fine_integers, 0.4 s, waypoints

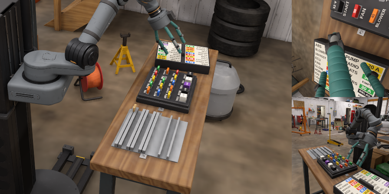R 597 400 120, 60 -3 -80, -53 -76 -37, 99. Base. Camera 499 -1274 927, -1 83 -55, 99 8 11
59659,39953,11986,-26315,9845,-9001,9869,0,0,0

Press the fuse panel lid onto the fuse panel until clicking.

64985,49286,12190,-19143,15943,-8409,11975,1,6,0
